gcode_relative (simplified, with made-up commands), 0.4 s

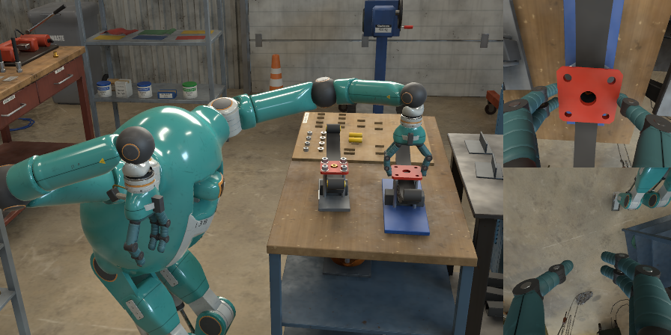R 266 -460 233, 0 0 -100, 0 100 0, 40, tips 0 -29 145, 12 28 146, -12 28 146. L 629 340 127, -2 1 -100, 96 26 -2, 80, tips 0 50 145, 12 -47 146, -12 -47 146. Base. Camera 917 -1311 886, -40 82 -41, 91 42 -4

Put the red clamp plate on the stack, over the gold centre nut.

T1 G91 G1 X0.0 Y0.0 Z0.0 A0.0 B0.0 C0.0 S40.8
T2 G91 G1 X0.2 Y1.8 Z0.1 A-0.1 B0.2 C0.0 S65.1
